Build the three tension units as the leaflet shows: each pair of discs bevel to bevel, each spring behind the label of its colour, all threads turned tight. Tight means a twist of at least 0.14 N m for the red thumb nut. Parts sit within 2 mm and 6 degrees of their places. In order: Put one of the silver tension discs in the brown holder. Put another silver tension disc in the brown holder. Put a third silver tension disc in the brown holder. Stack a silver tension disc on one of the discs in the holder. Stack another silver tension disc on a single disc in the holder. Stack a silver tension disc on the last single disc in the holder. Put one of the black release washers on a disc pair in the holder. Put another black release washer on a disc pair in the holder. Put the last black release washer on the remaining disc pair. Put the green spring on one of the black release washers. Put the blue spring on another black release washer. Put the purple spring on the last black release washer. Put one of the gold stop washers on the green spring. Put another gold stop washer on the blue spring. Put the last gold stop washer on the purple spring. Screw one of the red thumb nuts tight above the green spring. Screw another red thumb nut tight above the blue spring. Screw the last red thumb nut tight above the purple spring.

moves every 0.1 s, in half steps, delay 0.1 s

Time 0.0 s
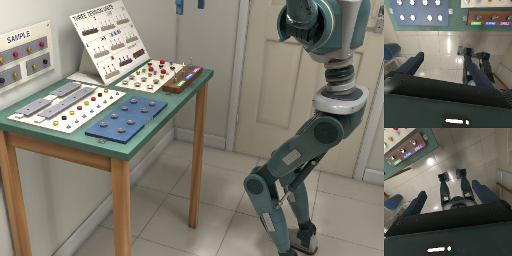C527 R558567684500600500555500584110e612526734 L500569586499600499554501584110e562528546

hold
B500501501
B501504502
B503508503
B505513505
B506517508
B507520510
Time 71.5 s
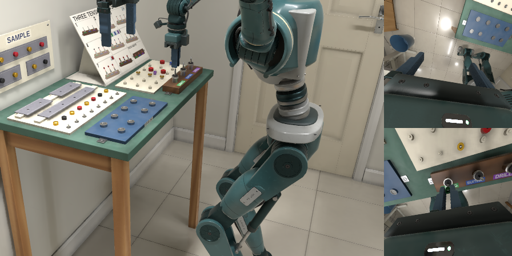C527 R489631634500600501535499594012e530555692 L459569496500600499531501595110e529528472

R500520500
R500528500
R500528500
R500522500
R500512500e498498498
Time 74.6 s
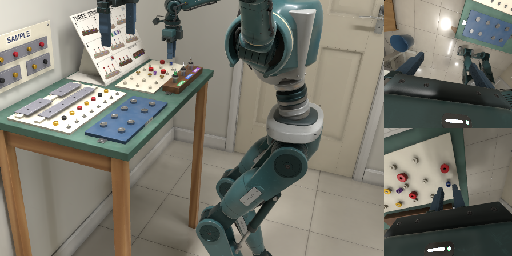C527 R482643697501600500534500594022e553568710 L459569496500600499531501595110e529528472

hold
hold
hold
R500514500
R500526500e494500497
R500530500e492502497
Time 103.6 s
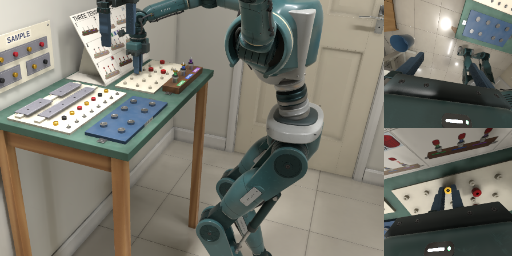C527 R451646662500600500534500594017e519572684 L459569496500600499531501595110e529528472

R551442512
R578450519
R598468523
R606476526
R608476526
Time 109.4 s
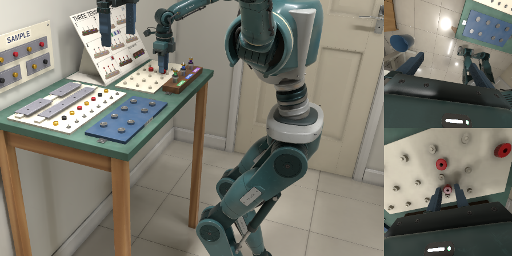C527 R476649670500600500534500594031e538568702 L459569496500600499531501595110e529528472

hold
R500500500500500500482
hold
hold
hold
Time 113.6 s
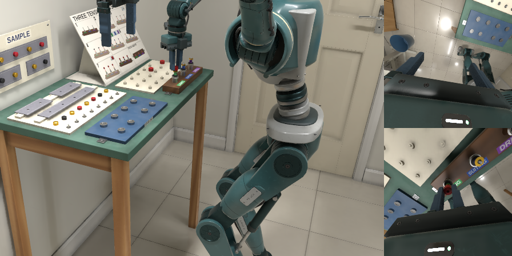C527 R489633634500600500583500556019e530554691 L459569496500600499531501595110e529528472

R500500500500614500500e499482490
R500500500500612500500
R500500500500612500500
R500500500500614500500e499480488
R500500500500614500500
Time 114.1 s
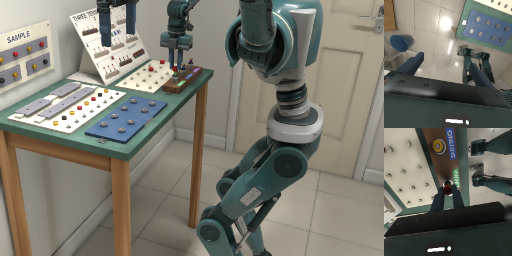C527 R489633634500600500591501458019e530550689 L459569496500600499531501595110e529528472

R500500500500612500500
R500500500500612500500e500478486
R500500500500614500500
R500500500500614500500
R500500500500614500500e502476482
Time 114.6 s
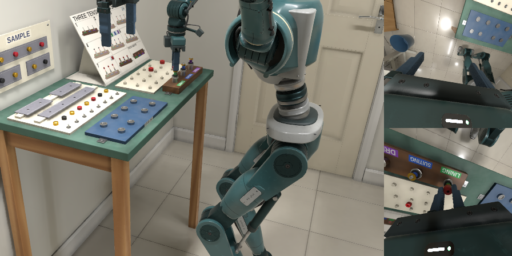C527 R489634634500600501511501401019e530544686 L459569496500600499531501595110e529528472

R500500500500612500500e501490492
R500500500500612500500
R500500500500614500500e500500502
R500500500500614500500e500500502
R500500500500612500500
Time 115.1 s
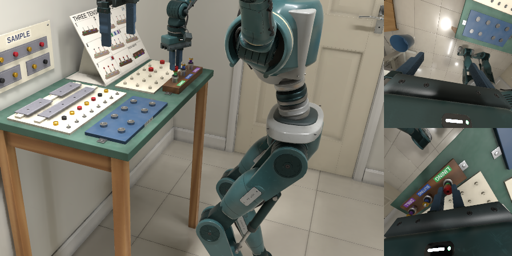C527 R489634634500600501420501440019e530541684 L459569496500600499531501595110e529528472

R500500500500612500500
R500500500500614502500
R500500500500614502500
R500500500500606500500e502464462
R500500500500568500500
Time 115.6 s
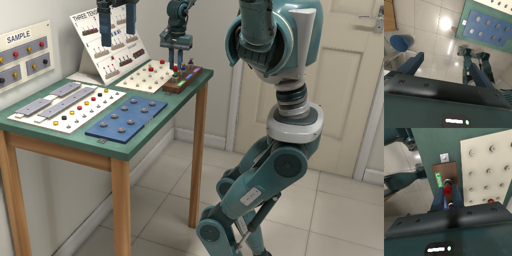C527 R489634634500600500407500536019e530537680 L459569496500600499531501595110e529528472

hold
hold
hold
R500500500500496500510
R500500500500482500509
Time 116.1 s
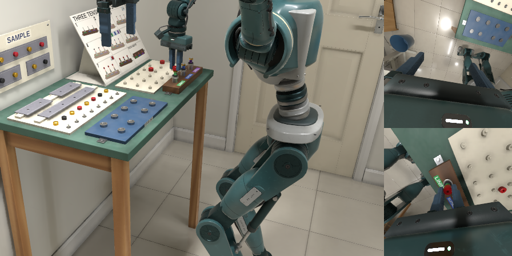C527 R489634634500600500416500554021e531533676 L459569496500600499531501595110e529528472

R500500500500446500500
R500500500500408500500
R500500500500390500500
R500500500500386500500e498544538
R500500500500386500500
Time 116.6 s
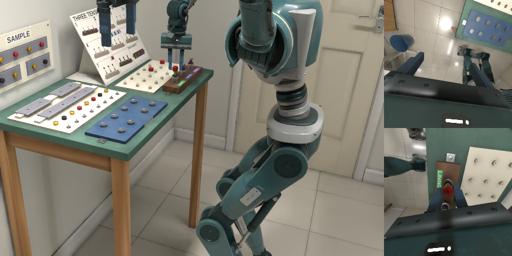C527 R489634634500600500401500490028e531538681 L459569496500600499531501595110e529528472

R500502500500386500500
R500500500500386500500
R500500500500386500500
R500500500500384500500
R500500500500384500500e501514510
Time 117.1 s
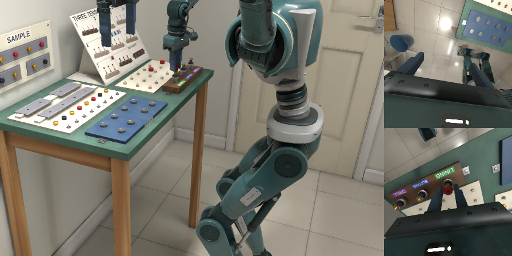C527 R489634634500600500459500409028e530547688 L459569496500600499531501595110e529528472

R500500500500386500500
R500500498500386500500
R500502498500386500500
R500500500500386500500
R500500500500386500500e501514508
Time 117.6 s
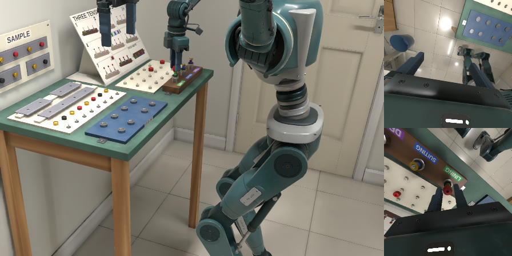C527 R489634634500600501558501418028e530552690 L459569496500600499531501595110e529528472

R500500500500384500500
R500500500500384500500
R500500500500386500500e501510506
R500500500500386500500
R500500500500386500500
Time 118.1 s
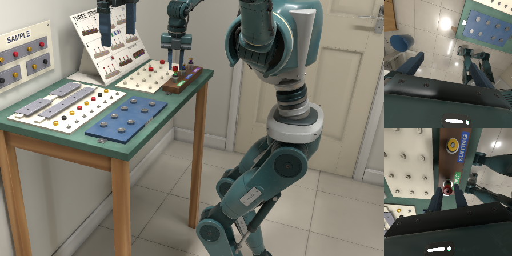C527 R489634634499600501600501509028e530556692 L459569496500600499531501595110e529528472

R500502500500386498500
R500500500500386500500e500508502
R500500500500386500500
R500498500500384500500
R500500500500384500500e500512504
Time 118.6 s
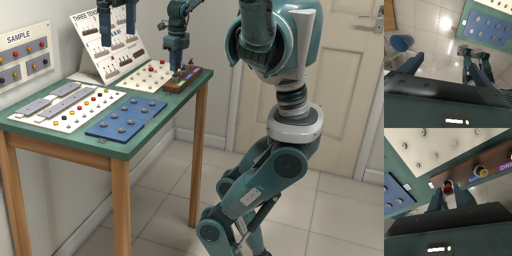C527 R489634634500600500543500590028e530559693 L459569496500600499531501595110e529528472

R500500500500394500485
R500500500500432500500
R500500500500480500500
R500500498500540500500
R500502500500588500500e500486496
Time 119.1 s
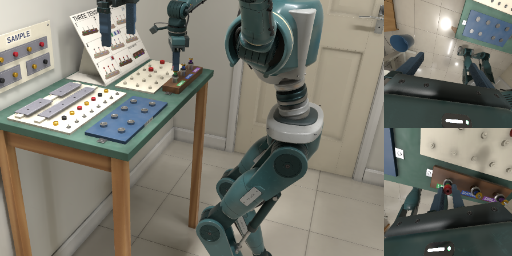C527 R489634634500600501487499599019e530561694 L459569496500600499531501595110e529528472

R500502500500610500500
R500502500500614500500
R500502500500614500500
R500502500500614500500e499486494
R500502500500616500500
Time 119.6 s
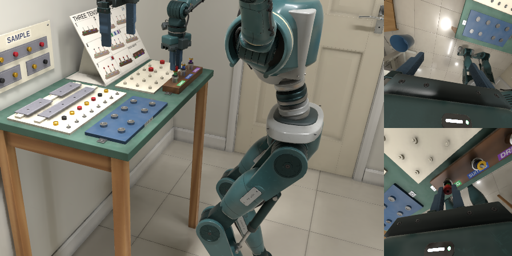C527 R489634634500600501576500565019e530559693 L459569496500600499531501595110e529528472

R500502500500616500500
R500502500500616500500e501486494
R500502500500614500500
R502502500500614500500
R502502500500616500500
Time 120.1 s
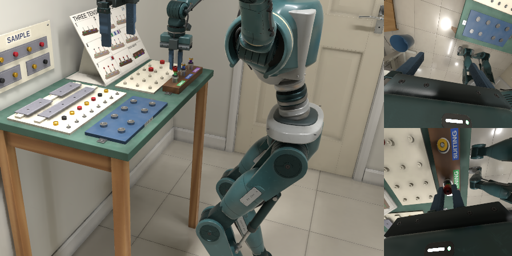C527 R489634634500600500591500458019e530554691 L459569496500600499531501595110e529528472

R502502500500616500500e499484492
R502502500500614500500
R502502500500614500500
R502502500500614500500e499480488
R502502500500614500500
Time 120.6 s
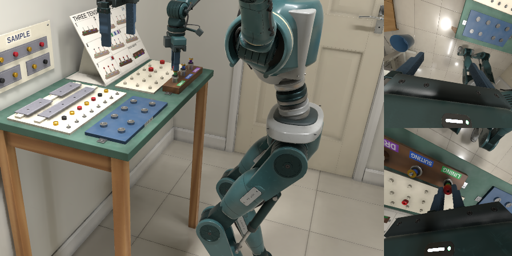C527 R488634634500600500519500402019e530551690 L459569496500600499531501595110e529528472

R502502500500614500500
R502502500500616500500
R502502498500616498500e498476484
R502502498500614498500
R502502498500614500500
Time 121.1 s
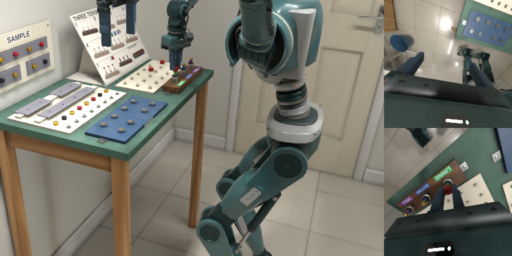C527 R489634634500600500424500434019e530546687 L459569497500600499531501595110e529528472

R502502498500614500500
R502502498500614500500
R502502498500616500500e501472476
R500502498500608500500
R500502498500568500500
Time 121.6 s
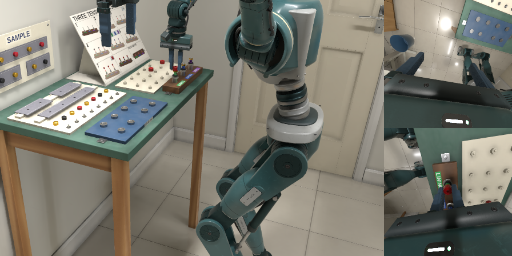C527 R489634635500600501405499532019e530539682 L459569496500600499531501595110e529528472

R500502498498526500500
hold
hold
R500502498500494500510
R500502498500480500509
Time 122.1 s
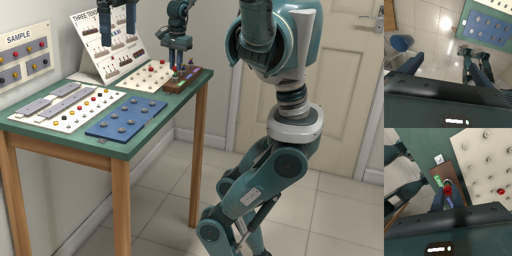C527 R489634634500600500414500551020e530537680 L459569496500600499531501595110e529528472

R500500500500444500500
R500500500500408500500
R500500502500390500500
R500500500500386500500e500522518
R498500500500386500500
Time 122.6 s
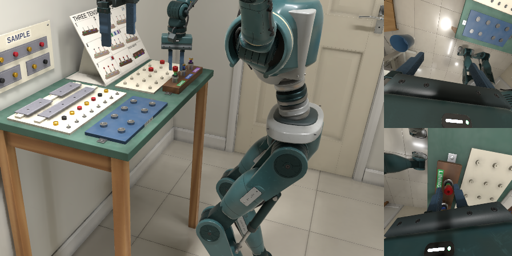C527 R489634634500600500401500485028e530542684 L459569496500600499531501595110e529528472

R500500500500384500500
R500500500500386500500
R500500500500386500500e499518510
R500500500500386500500
R500500500500386500500
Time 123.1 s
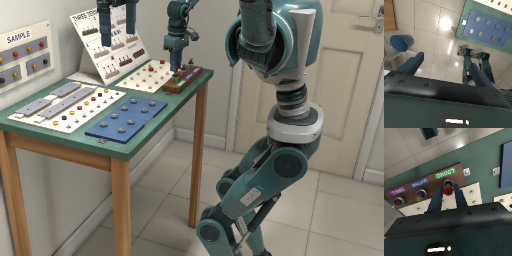C527 R489634634500600501463501407028e530547688 L459569496500600499531501595110e529528472

R500500500500386500500
R500500500500384500500e501512508
R500500500500384500500
R500500498500386500500
R500500500500386500500
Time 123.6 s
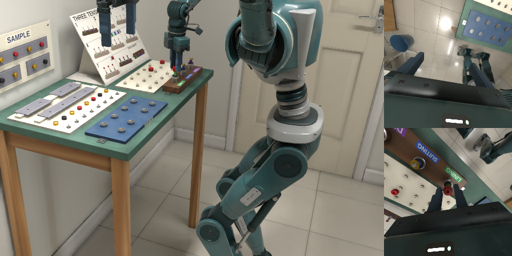C527 R489634634500600500562501422028e530552690 L459569496500600499531501595110e529528472

R500500500500386500500e499514506
R500500500500386500500
R500500500500386500500
R500500500500386500500e500512504
R500502500500384500500
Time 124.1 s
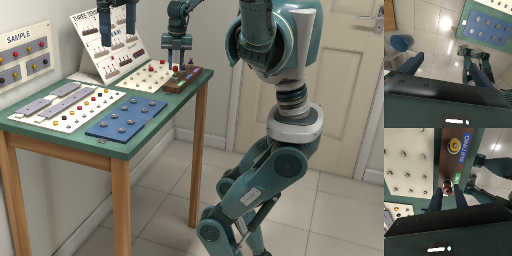C527 R489634634500600500599500514028e530556693 L459569496500600499531501595110e529528472

R500500500500384500500
R500500500500386500500e500510502
R500500500500386500500
R500500500500386500500
R500500500502386500500e498508502
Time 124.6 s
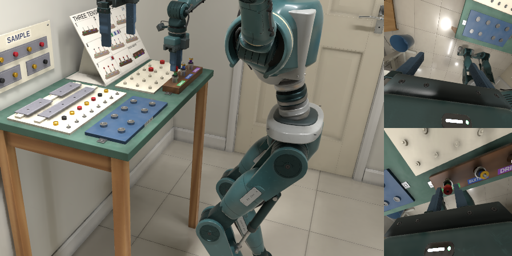C527 R489634634500600500538500593028e530559694 L459569496500600499531501595110e529528472

R500500500500392500485
R500500500500430500500
R500500500500480500500
R500500498500540500500
R500500498500588500500e500486496
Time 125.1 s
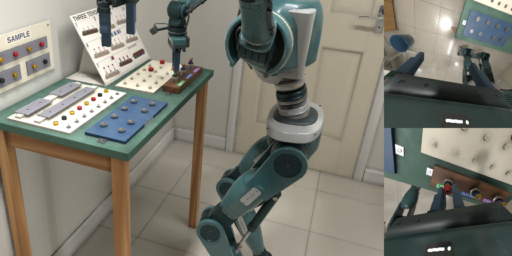C527 R489634634500600500482500598019e530561694 L459569497500600499531501595110e529528472

R500500500500610500500
R500500500500614500500
R500500500500616500500
R500500500500616500500e499486494
R500500500500616500500
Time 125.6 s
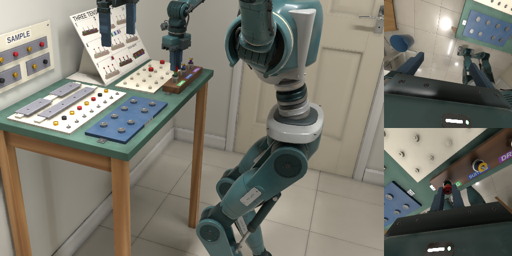C527 R489634634500600500573500569019e530559693 L459569496500600499531501595110e529528472

R500502502500614500500
R500502502500614500500e501486494
R502502502500614500500
R502502502500616500500
R502502502500616500500
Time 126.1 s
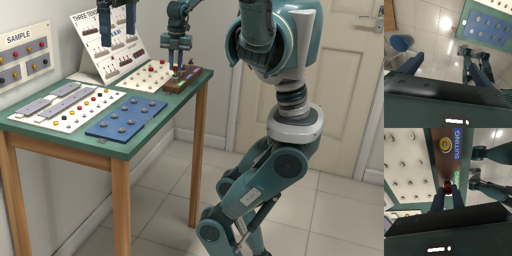C527 R489634634500600500596500472019e530555692 L459569496500600499531501595110e529528472

R502502502500616500500e499484492
R502502502500614500500
R504502500500614500500
R504502500500614500500e501482492
R504502500500614498500
